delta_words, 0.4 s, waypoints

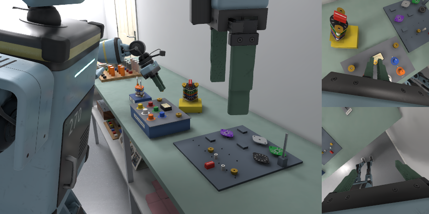R 78 106 326, 0 100 0, -2 0 -100, 110. L -12 385 1185, 48 86 -15, -28 -1 -96, 11. Base. Camera 547, -2 37 93, 100 4 0

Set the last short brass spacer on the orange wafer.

R right 0 L left 75 up 13 away 131 ccw 23 close 3 B500500500
